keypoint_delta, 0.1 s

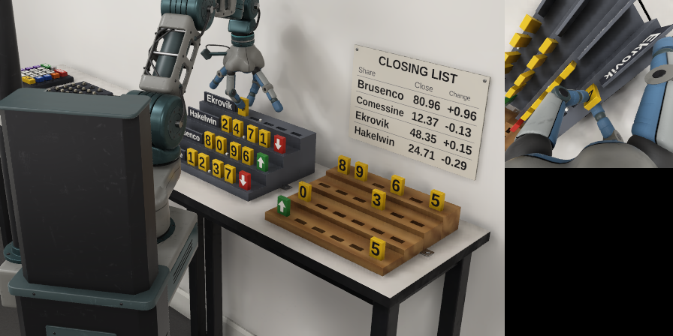R -16 655 1871, 3 100 4, 71 -5 70, 8, tips 0 -13 157, 124 0 138, 0 14 158, -124 0 138. Base. Camera 764, 0 41 91, 100 -1 0

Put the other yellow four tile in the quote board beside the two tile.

R500505500505500506494501495t500505498i500500500m500493497 B500500500
